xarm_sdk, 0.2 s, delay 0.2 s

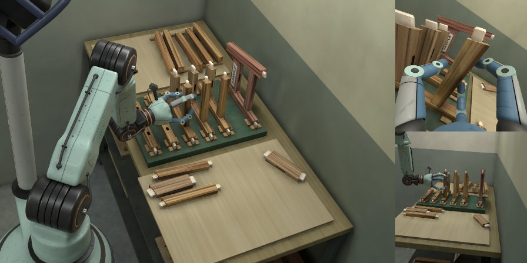R 485 391 176, 98 21 -3, 21 -98 0, 59, tips 0 -37 147, 33 19 147, -32 19 147. Base. Camera -34 -730 1315, 31 62 -72, 92 -39 7
arm.set_servo_cartesian([484.5, 391.0, 176.1, -177.0, -88.1, 9.0])
arm.set_gripper_position(353)
arm.move_thumb(0.0, -37.3, 146.5)
arm.move_index(32.7, 18.6, 146.8)
arm.move_middle(-32.4, 18.9, 146.7)
base.move(0.0, 0.0, 0.0)

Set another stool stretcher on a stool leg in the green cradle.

arm.set_servo_cartesian([452.2, 390.3, 175.6, -213.5, -85.7, 47.0])
arm.set_gripper_position(348)
arm.move_thumb(0.0, -36.6, 146.5)
arm.move_index(32.3, 18.2, 146.7)
arm.move_middle(-32.3, 19.0, 146.6)
